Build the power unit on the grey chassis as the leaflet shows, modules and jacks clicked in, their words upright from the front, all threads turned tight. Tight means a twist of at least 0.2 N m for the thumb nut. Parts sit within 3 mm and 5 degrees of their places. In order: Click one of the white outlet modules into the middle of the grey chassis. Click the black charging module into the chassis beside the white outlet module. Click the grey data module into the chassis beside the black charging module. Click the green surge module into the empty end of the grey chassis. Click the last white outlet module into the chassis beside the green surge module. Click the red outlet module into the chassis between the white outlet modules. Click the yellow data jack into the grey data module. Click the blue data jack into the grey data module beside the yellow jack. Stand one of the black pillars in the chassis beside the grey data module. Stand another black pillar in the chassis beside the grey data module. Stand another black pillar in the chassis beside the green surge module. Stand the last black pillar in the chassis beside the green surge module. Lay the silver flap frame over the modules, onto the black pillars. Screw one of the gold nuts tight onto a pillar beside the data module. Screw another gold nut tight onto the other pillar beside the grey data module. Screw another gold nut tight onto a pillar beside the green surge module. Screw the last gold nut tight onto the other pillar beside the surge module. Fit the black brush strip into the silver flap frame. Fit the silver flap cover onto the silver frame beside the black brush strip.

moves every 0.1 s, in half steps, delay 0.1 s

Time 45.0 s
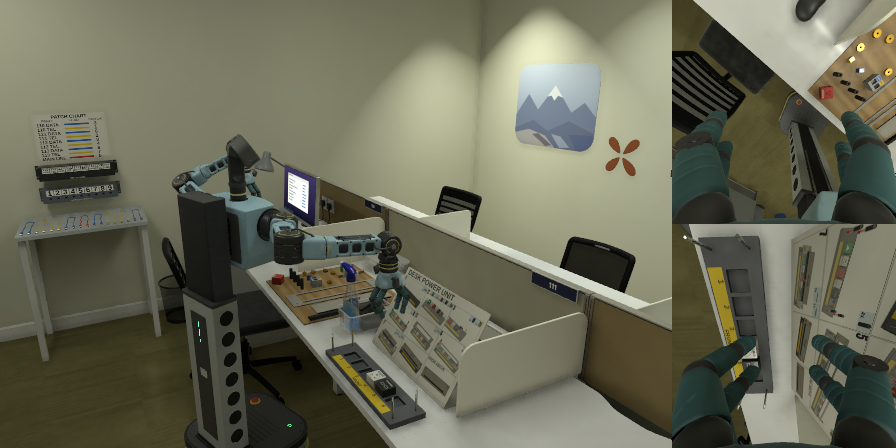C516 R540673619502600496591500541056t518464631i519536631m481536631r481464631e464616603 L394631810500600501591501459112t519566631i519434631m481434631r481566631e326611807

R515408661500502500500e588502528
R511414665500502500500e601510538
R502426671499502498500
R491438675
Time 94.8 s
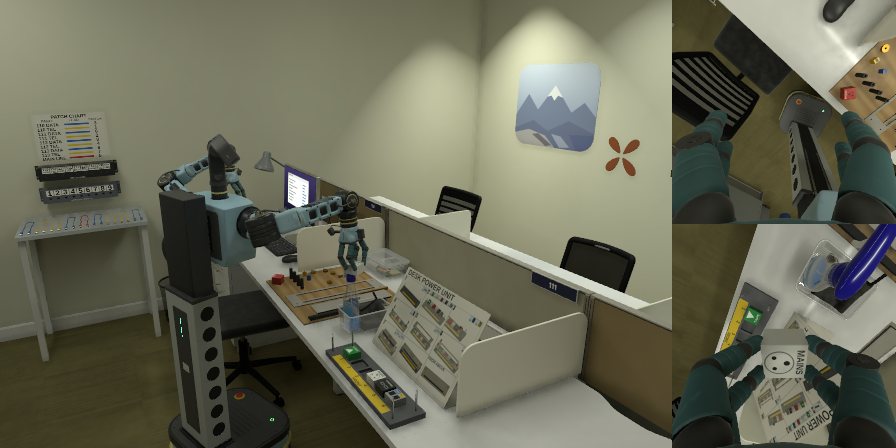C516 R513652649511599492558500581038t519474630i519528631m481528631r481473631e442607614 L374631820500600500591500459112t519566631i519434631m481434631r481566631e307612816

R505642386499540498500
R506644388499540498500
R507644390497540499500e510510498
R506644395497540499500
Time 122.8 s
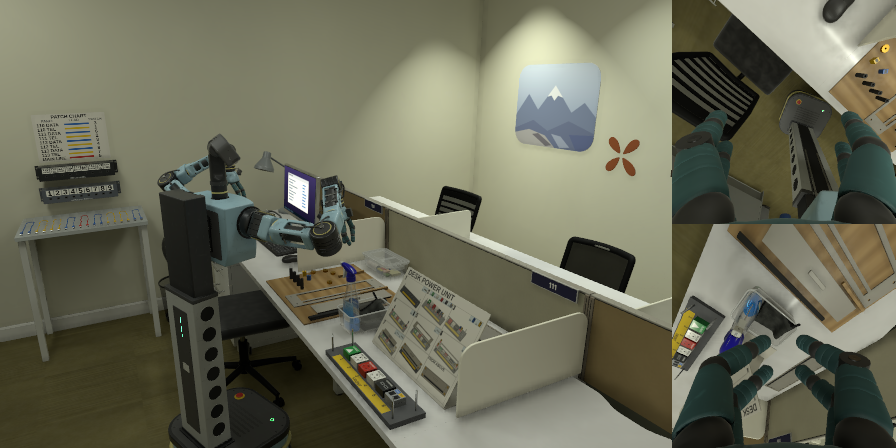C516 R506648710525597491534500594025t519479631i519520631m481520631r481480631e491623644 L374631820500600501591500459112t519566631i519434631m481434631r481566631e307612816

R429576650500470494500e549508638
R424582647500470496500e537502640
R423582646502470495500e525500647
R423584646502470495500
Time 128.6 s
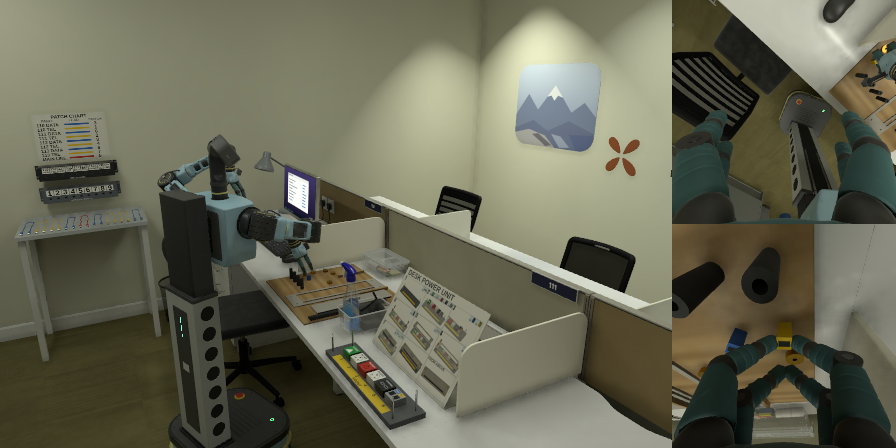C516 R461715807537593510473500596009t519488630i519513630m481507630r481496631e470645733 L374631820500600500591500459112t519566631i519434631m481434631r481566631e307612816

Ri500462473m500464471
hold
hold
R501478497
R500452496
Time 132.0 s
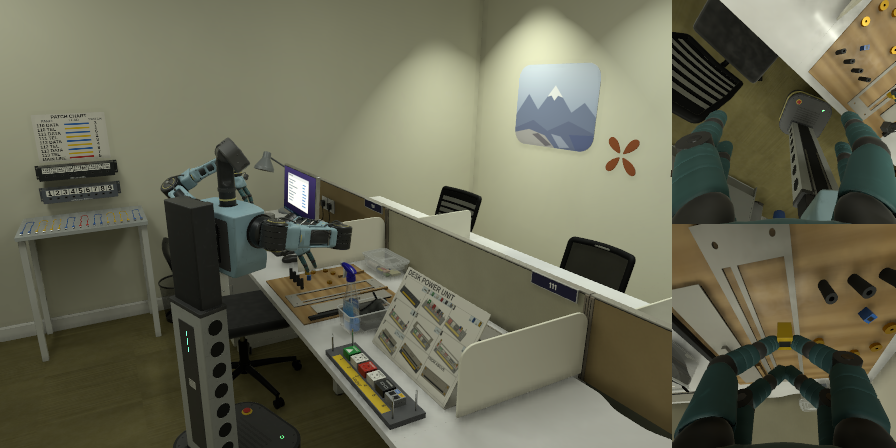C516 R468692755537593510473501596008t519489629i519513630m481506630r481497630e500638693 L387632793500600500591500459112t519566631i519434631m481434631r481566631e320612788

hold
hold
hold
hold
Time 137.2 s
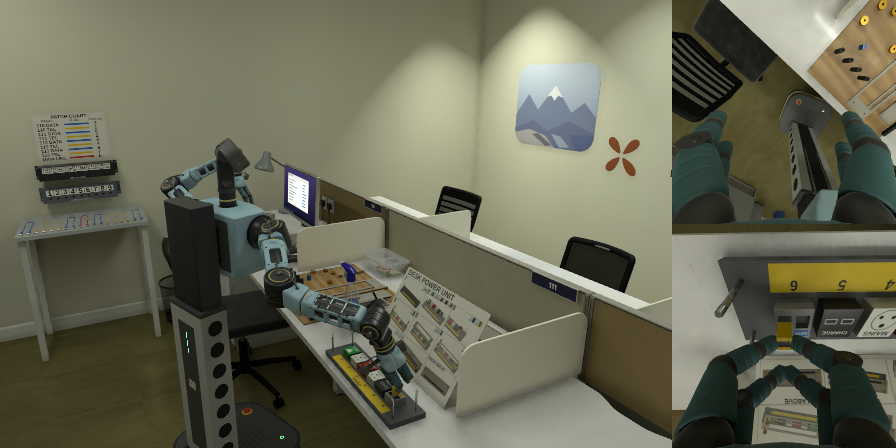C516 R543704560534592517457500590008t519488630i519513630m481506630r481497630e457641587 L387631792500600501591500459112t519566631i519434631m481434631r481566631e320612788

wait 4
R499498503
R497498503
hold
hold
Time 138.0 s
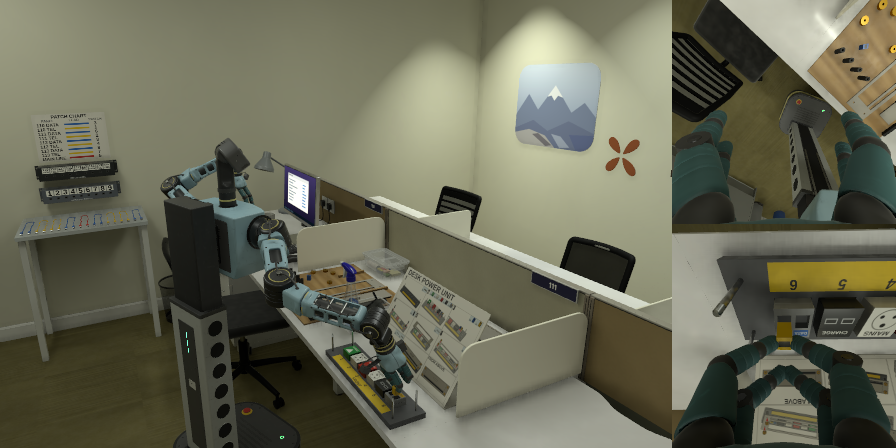C516 R543704560534592516457500590008t519488630i519513630m481506630r481497630e457641587 L387631792500600501591501459112t519566631i519434631m481434631r481566631e320612788

hold
R499504503
R499508503498500501500
R499512503
R500512500497498499500
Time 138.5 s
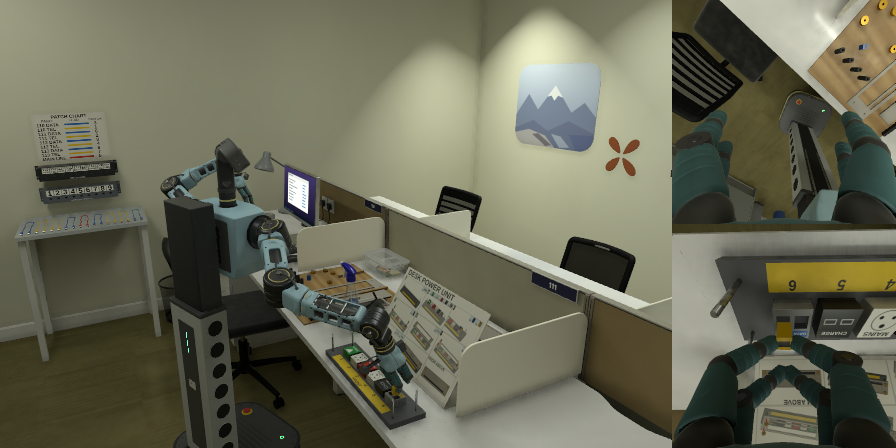C516 R543704561534592516457500590008t519488630i519513630m481506630r481497630e457642587 L387631792500600501591501459112t519566631i519434631m481434631r481566631e320612788

R500510500
R500510500
R498510501
R498512501
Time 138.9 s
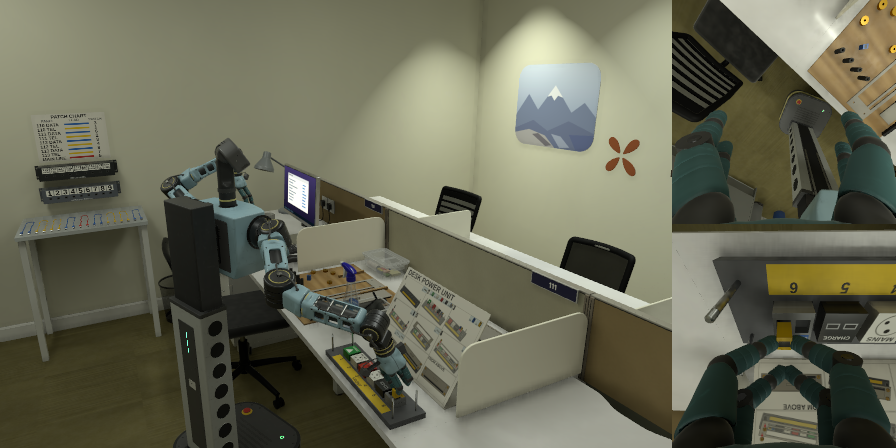C516 R543706561535593515456501590008t519488630i519513630m481506630r481497630e457642587 L387631792500600501591500459112t519566631i519434631m481434631r481566631e320612788

R498512501
R498514501
hold
hold
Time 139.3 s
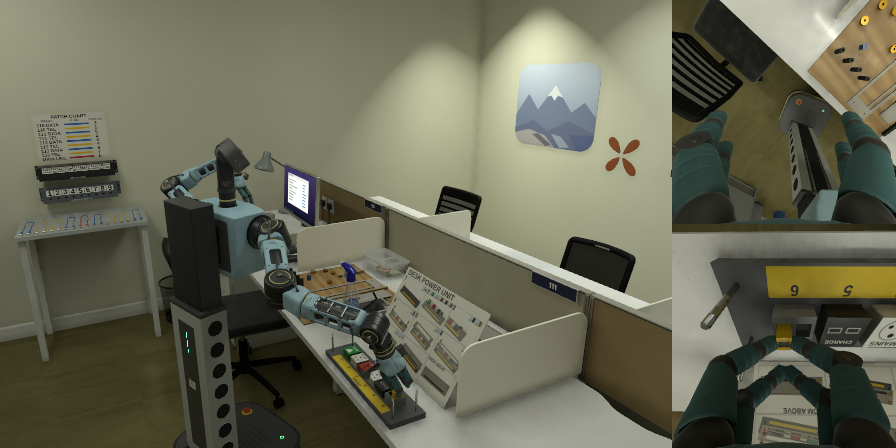C516 R543708561535593515456502590008t519488630i519512630m481506630r481497630e457643587 L387631792500600501591500459112t519566631i519434631m481434631r481566631e320612788

hold
hold
R500508500501500504500
R500510500502500506500
R500516500
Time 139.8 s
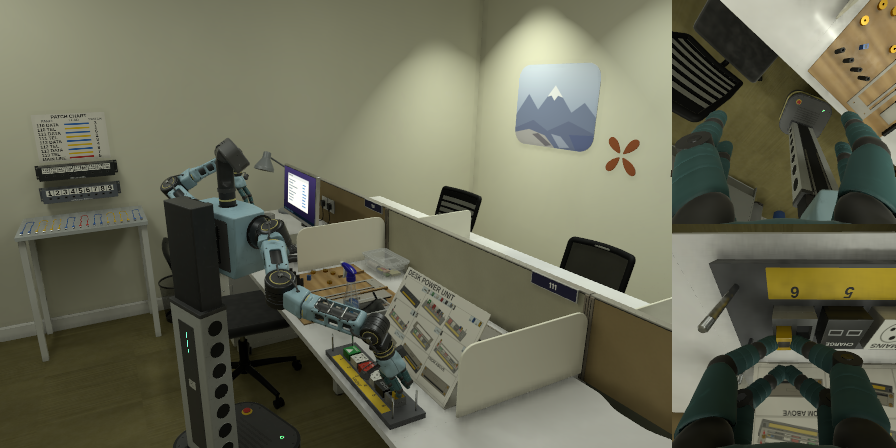C516 R543709561534593515456502590008t519488630i519512630m481506630r481497630e458643587 L387631792500600501591500459112t519566631i519434631m481434631r481566631e320612788

R500518500
R500518500
hold
hold
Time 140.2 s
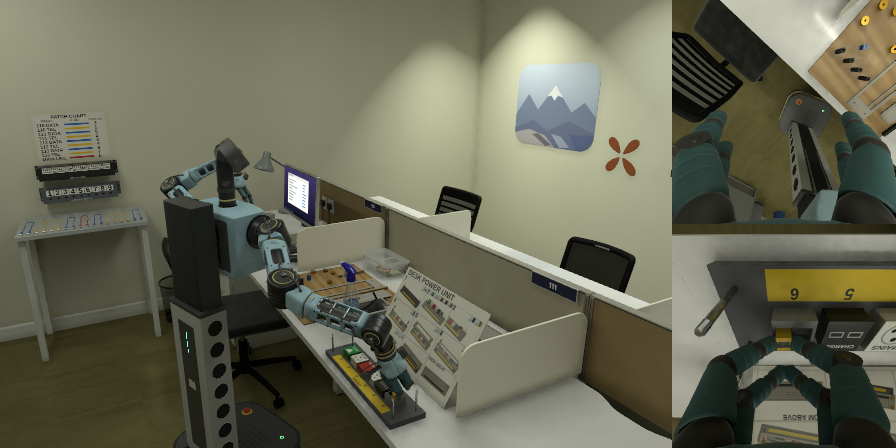C516 R543710561533593516456500590008t518488630i519512629m481506630r481497630e460643588 L387631792500600501591500459112t519566631i519434631m481434631r481566631e320612788

hold
R500512500497502503500
R501514502495502504500
R501514502493500505500
R501512502497500503500
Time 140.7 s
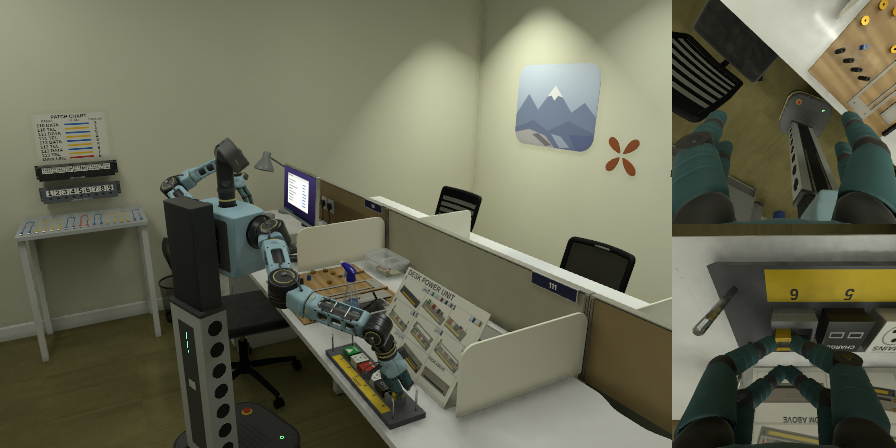C516 R543710561531594514456501590008t518488630i519512629m481506630r481497630e460643588 L387631792500600501591500459112t519566631i519434631m481434631r481566631e320612788

hold
R500512500
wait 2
R500508500
R500504500
R500500500
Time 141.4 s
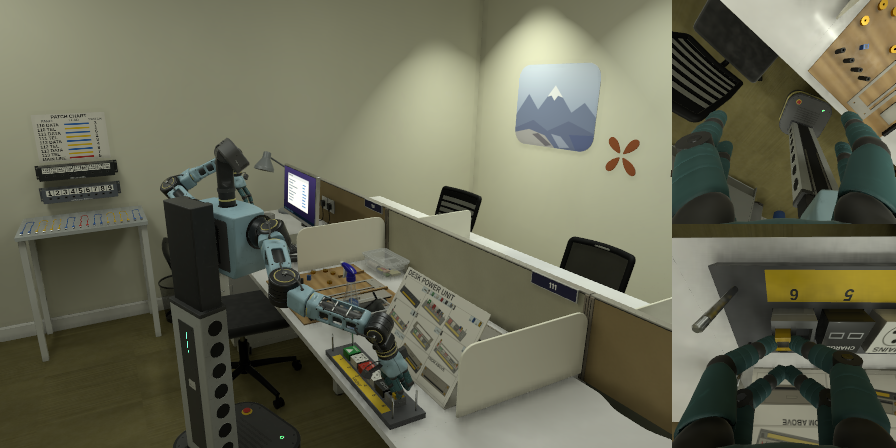C516 R543710561530595513456502590008t518487630i519511629m481506630r481497630e461642588 L387631792500600501591500459112t519566631i519434631m481434631r481566631e320612788

R498496501
hold
R499494503
hold
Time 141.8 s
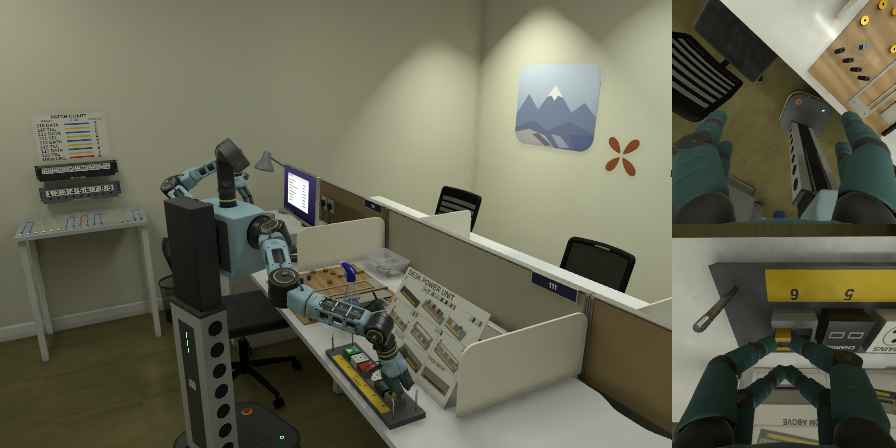C516 R543710561530595513456502590008t519488630i519512629m481506630r481497630e460642588 L387631792500600501591501459112t519566631i519434631m481434631r481566631e320612788

hold
R499496503
hold
Rt500525487i500463472
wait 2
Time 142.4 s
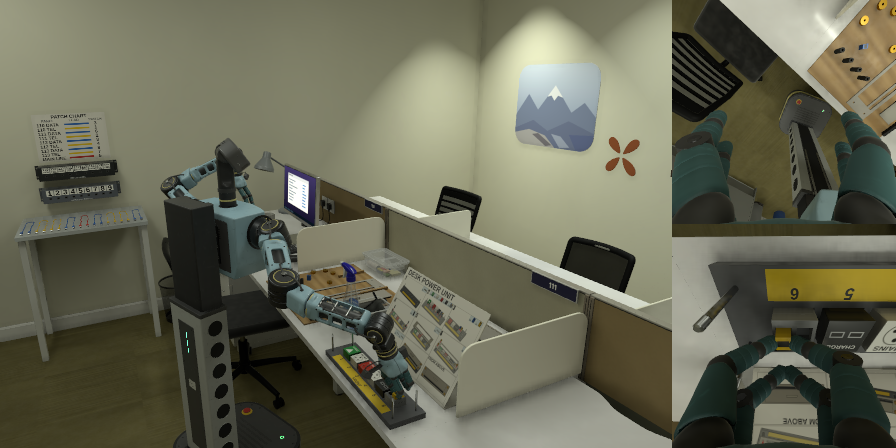C516 R543710561530594513456502590008t519487630i519512629m481506630r481497631e460642587 L388631792500600501591501459112t519566631i519434631m481434631r481566631e320612788

hold
Rt500522489i500467477m500468476r500533474
Rt500509496i500485492m500485492r500515491
Rt500499500i500501500m500501500r500499500
Rt500497500i500503500m500504500r500496500
R498498501t500496500i500504500m500506500r500494500
Rt500495500i500506501m500510500r500487500
Rt500494500i500505501m500509500r500488500
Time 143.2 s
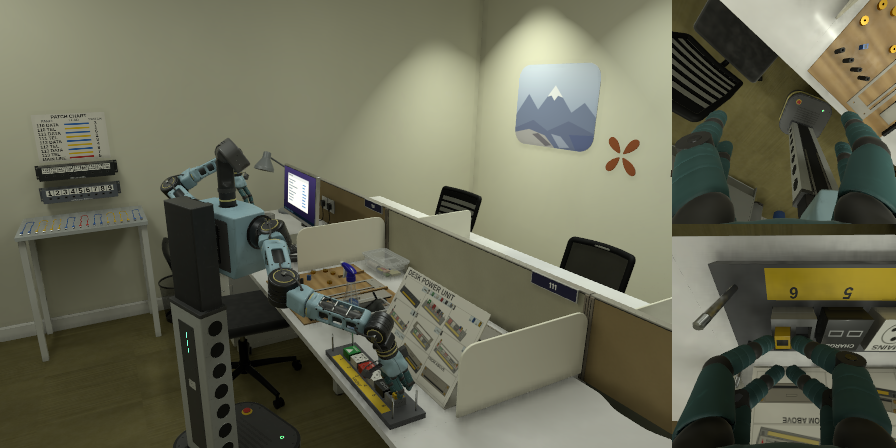C516 R543709561530594513456501590016t519483630i519515630m481511630r481492631e460642587 L387631792500600501591500459112t519566631i519434631m481434631r481566631e320612788

Rt500498501i500502501m500507501
Rt500501501
hold
hold
hold
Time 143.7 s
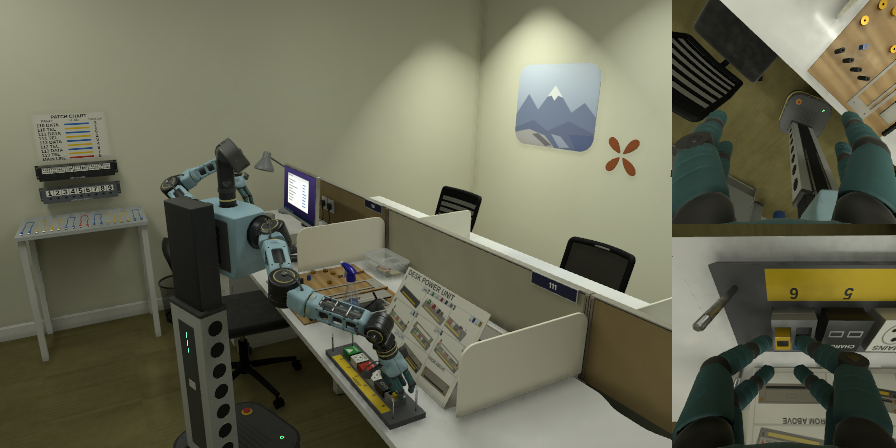C516 R543710561530595513456501590021t519481631i519518631m481519631r481481631e460642588 L387631792500600501591500459112t519566631i519434631m481434631r481566631e320612788

R498478507t500497500i500504500m500503500r500497500
R498456518
R497434546500496500500
R496422579500492500500
R493416614501488502500
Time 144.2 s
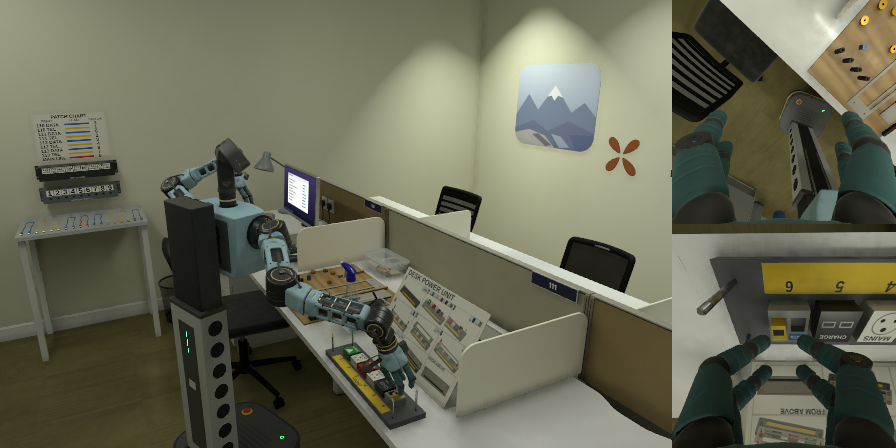C516 R543705563530594513456502590027t519479631i519522631m481521631r481479631e458640587 L388631792500600501591501459112t519566631i519434631m481434631r481566631e320612788

R492414640501486502500
R492414657501484502500
R491416664501484502500
R492416666501482502500e501480497
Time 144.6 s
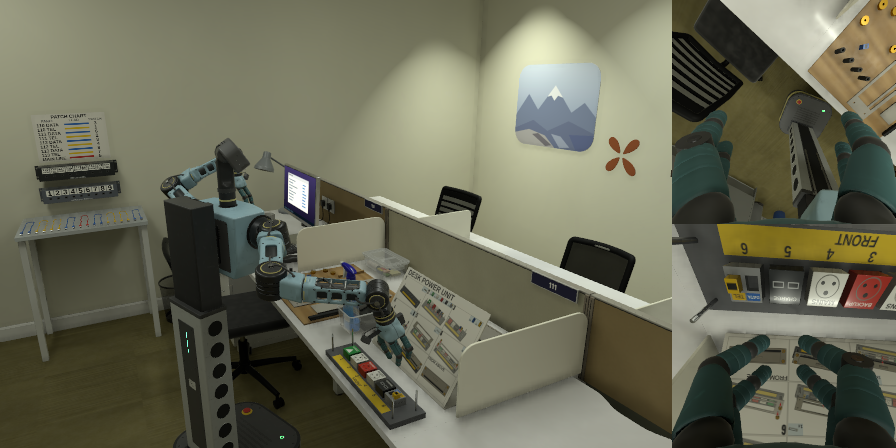C516 R543692582529595514451502587028t519478631i519522631m481522631r481478631e451635585 L387631792500600501591501459112t519566631i519434631m481434631r481566631e320611788

R490418669501482504500
R492418668503482503500
R492418668503482501500
R492416666503482501500
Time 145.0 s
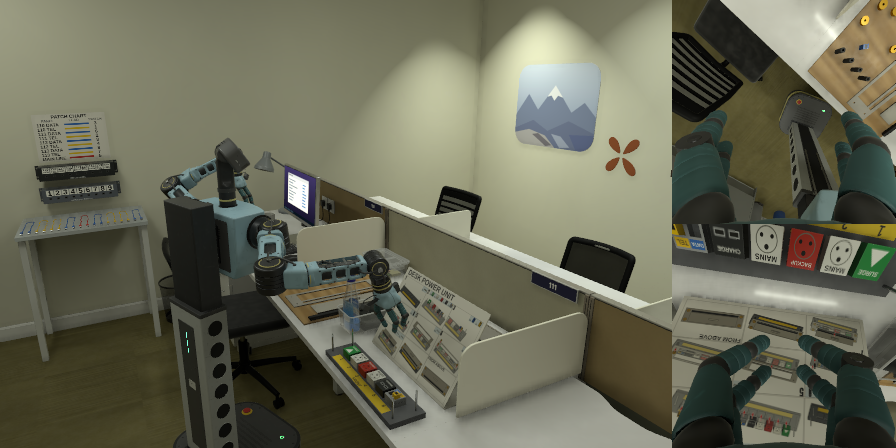C516 R542679608527595516443502582028t519478631i519522631m481522631r481478631e452631584 L387631792500600501591501459112t519566631i519434631m481434631r481566631e320611788

R490416667501482502500e573484512
R490416667501482504500e589486519
R490418669501482502500e604486530
R489422670501482502500e612484540
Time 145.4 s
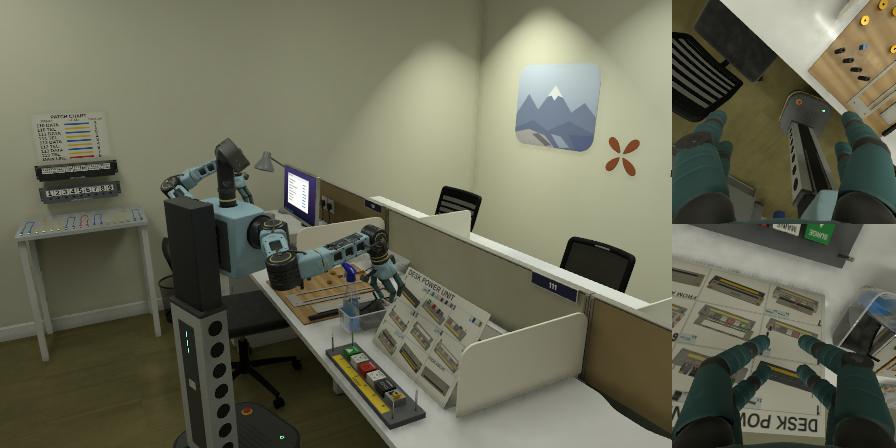C516 R541666633524595518436502577028t519478631i519522631m481522631r481478631e463628586 L387631792500600501591501459112t519566631i519434631m481434631r481566631e320612788

R483426672501482502500e619482553
R475438673501482502500e622480564
R465448675503482501500
R455466676503482501500
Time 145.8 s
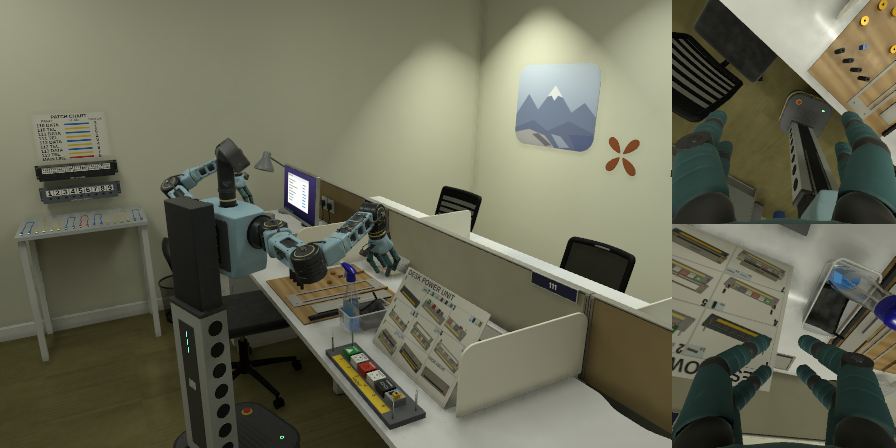C516 R539655660522596519429502571028t519478631i519522631m481522631r481478631e481625593 L388631792500600501591501459112t519566631i519434631m481434631r481566631e320612788

R443480674503484501500
R434498672501484502500
R426514668501484502500
R419530662501482502500
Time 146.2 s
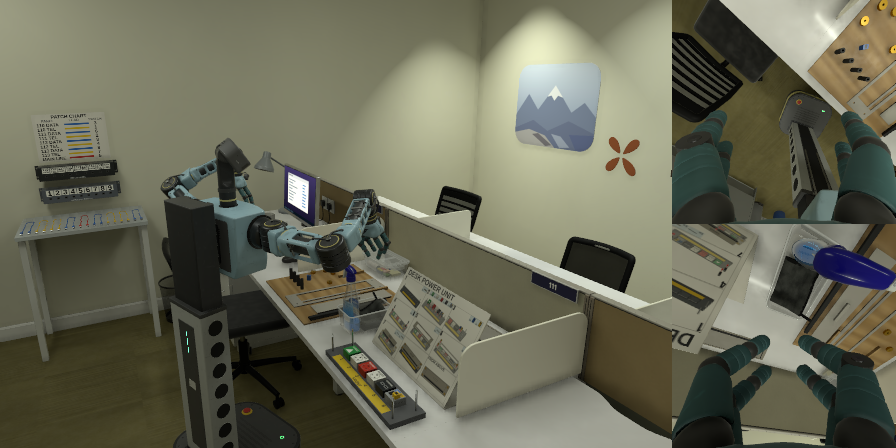C516 R532651687519596521423501564028t519478631i519522631m481522631r481478631e498622607 L388631792500600501591501459112t519566631i519434631m481434631r481566631e320612788

R415544657503482501500
R410558651503482501500e555498626
R406566646503482501500
R405572642501482502500
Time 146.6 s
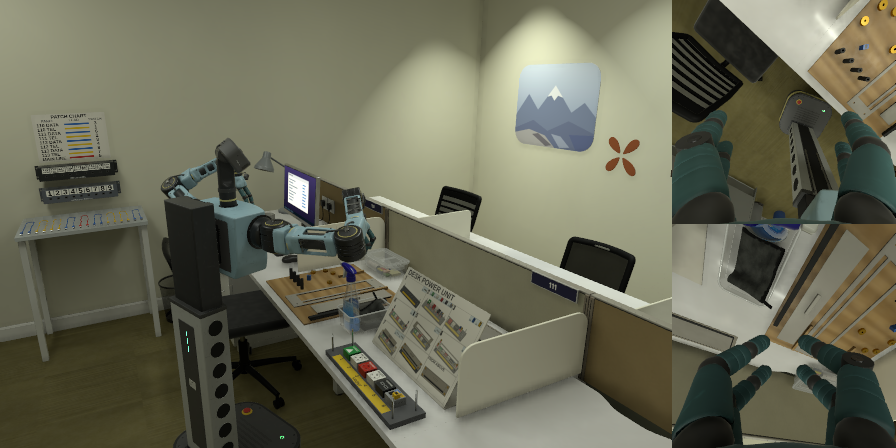C516 R520656712516596522418501557028t519478631i519522631m481522631r481478631e510621626 L387631792500600501591501459112t519566631i519434631m481434631r481566631e320612788

R406574639500484500500
R406576639503484501500
R405578638503484501500e501522652
R403578638503482501500
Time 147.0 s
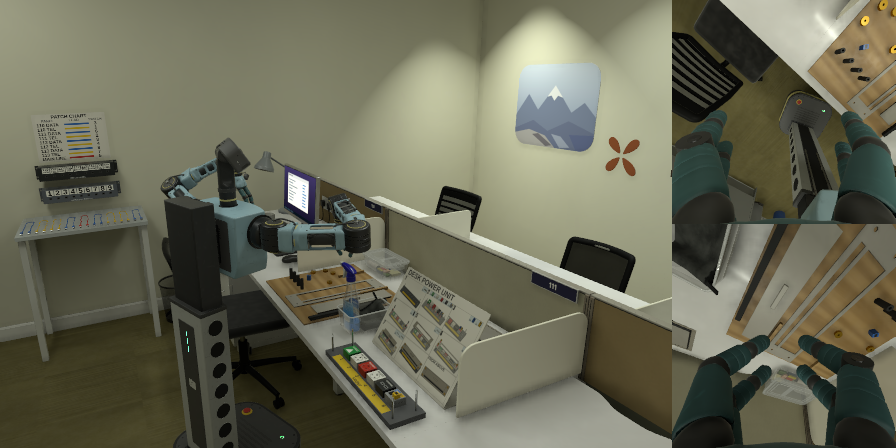C516 R506667734514596522413501549028t519478631i519522631m481522631r481478631e515623648 L387631792500600501591501459112t519566631i519434631m481434631r481566631e320612788

R405578638502482499500
R405578638502482499500
R406578639502484499500
R406576639503484501500
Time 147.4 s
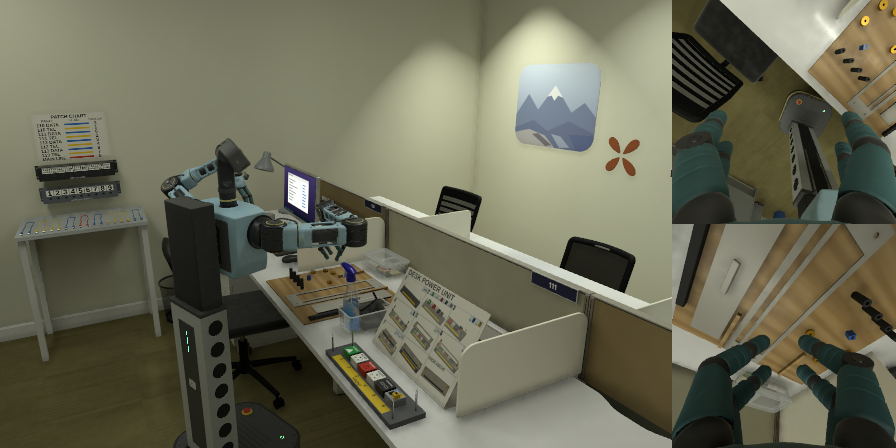C516 R491680756511597523409501541028t519478631i519522631m481522631r481478631e512627672 L387631792500600501591501459112t519566631i519434631m481434631r481566631e320612788

R408576639503484501500e415534636
R410576634503482501500
R414572628502484499500
R424568613502486499500
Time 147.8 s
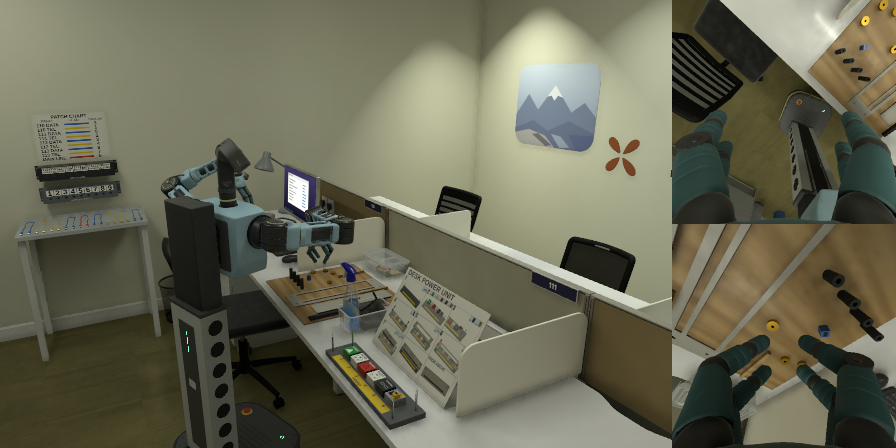C516 R477691779508597523406500533028t519478631i519522631m481522631r481478631e500633694 L387631793500600501591501459112t519566631i519434631m481434631r481566631e320612788

R436560596504488499500
R454554569
R469546546
R484532525
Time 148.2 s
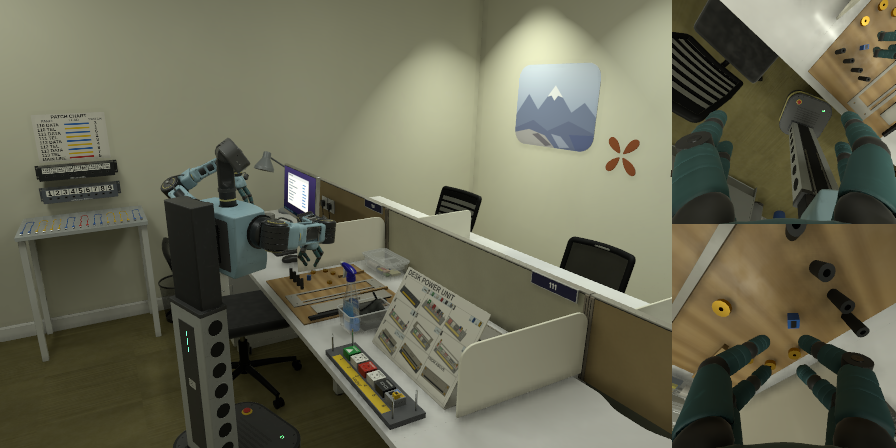C516 R466701795506597523404500527028t519478631i519522631m481522631r481478631e483638709 L387631793500600501591500459112t519566631i519434631m481434631r481566631e320612788

hold
hold
hold
hold
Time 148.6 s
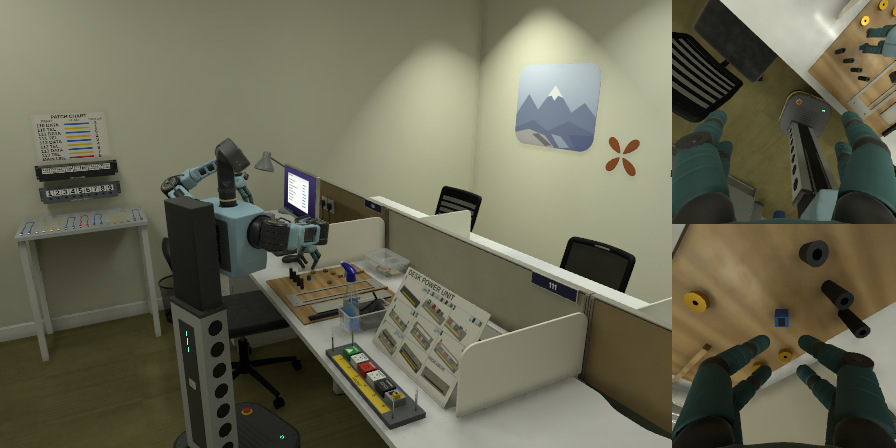C516 R464706799507597525403500526028t519478631i519522631m481522631r481478631e478640711 L387631793500600501591500459112t519566631i519434631m481434631r481566631e320612788

hold
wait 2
R502498495
hold
R502498495
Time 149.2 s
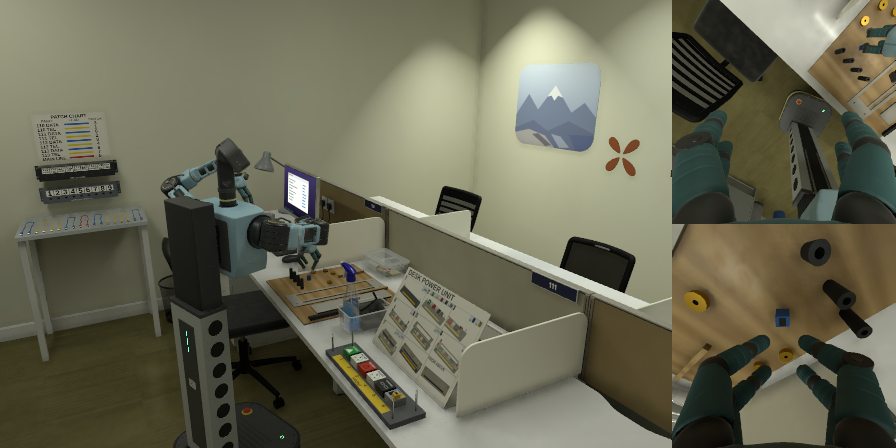C516 R464706799507597525403500526028t519478631i519522631m481522631r481478631e478640711 L387631793500600500591500459112t519566631i519434631m481434631r481566631e320612788

hold
hold
R500512496
R502526493
R502542493
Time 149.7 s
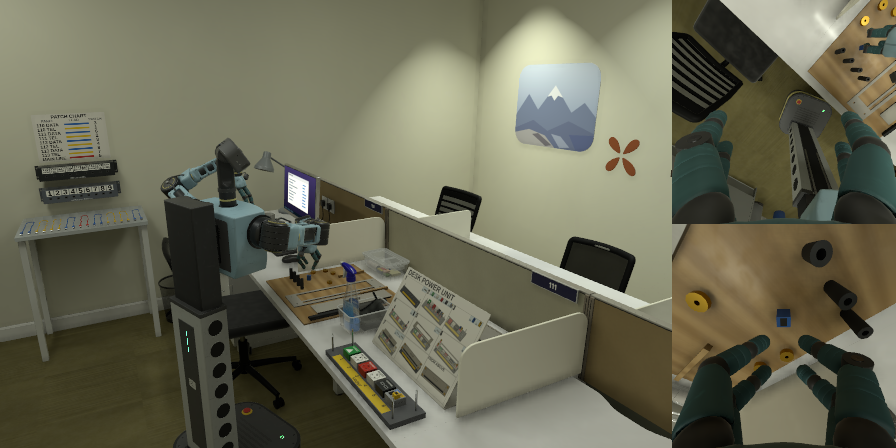C516 R464706798507597525403500526028t519478631i519522631m481522631r481478631e479640711 L387631793500600500591500459112t519566631i519434631m481434631r481566631e320612788

R502548493
R500544496500498500500
R500534496
R499520498
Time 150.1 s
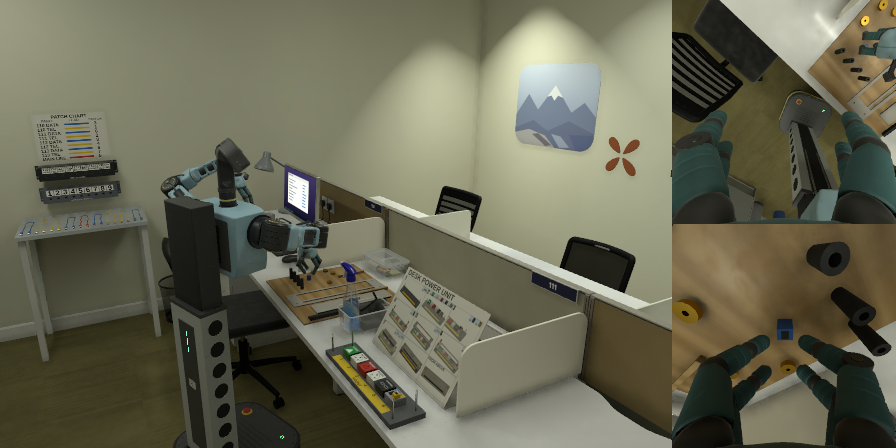C516 R464713798507597525403500526028t519478631i519522631m481522631r481478631e477643711 L387631793500600501591500459112t519566631i519434631m481434631r481566631e320612788

R501510497
hold
hold
hold
